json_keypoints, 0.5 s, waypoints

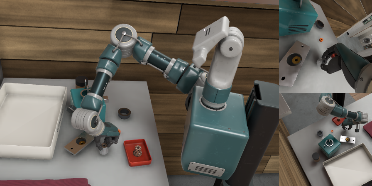R 389 -69 47, -2 1 -100, -53 -85 0, 17, tips 15 27 124, 24 59 125, 6 60 125, -10 40 60, -21 40 54. Base. Camera 183 781 953, 9 -80 -59, -98 -19 11
{"arm": {"points": [390.5, -70.6, 166.9, 398.4, -53.2, 47.0, 378.8, -84.7, 46.9], "thumb": [14.6, 27.4, 124.2], "index": [24.2, 59.0, 125.1], "middle": [6.5, 59.8, 124.9], "ring": [-10.0, 40.4, 60.3], "little": [-21.3, 39.5, 54.4]}, "base": [0.0, 0.0, 0.000]}

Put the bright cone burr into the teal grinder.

{"arm": {"points": [449.8, -159.2, 306.4, 454.6, -148.7, 186.5, 442.9, -167.2, 186.4], "thumb": [16.6, 48.3, 118.2], "index": [21.6, 48.7, 122.1], "middle": [5.7, 49.5, 121.1], "ring": [-10.0, 42.1, 55.8], "little": [-21.6, 41.3, 51.4]}}
